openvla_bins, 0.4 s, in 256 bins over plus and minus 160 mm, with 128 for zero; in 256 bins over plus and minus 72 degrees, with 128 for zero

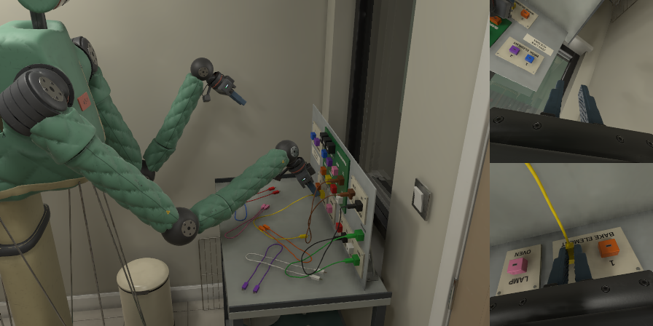R 267 110 1820, 56 72 41, -11 -43 90, 10. L -14 -247 1929, 72 54 43, -39 -20 90, 24. Base. Camera 983, -2 -90 -44

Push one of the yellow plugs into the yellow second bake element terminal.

128 128 129 128 128 128 54 128 128 128 128 128 128 57 128 128 128
